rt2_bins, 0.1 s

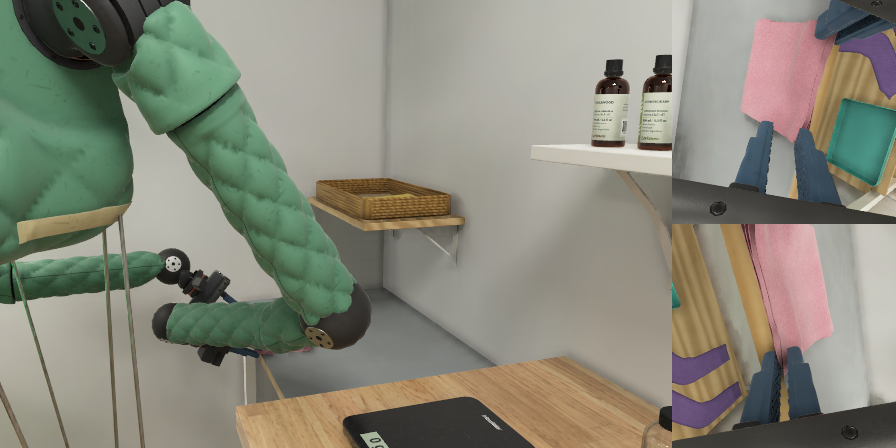R 577 55 811, 79 -41 -46, 38 -25 89, 8. L 623 149 860, 50 -59 -63, -53 36 -77, 20. Base. Camera -360 -895 1360, 78 60 -18, 61 -80 0

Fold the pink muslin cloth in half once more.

0 128 128 128 128 127 128 255 128 128 128 128 128 128 208 128 128 128
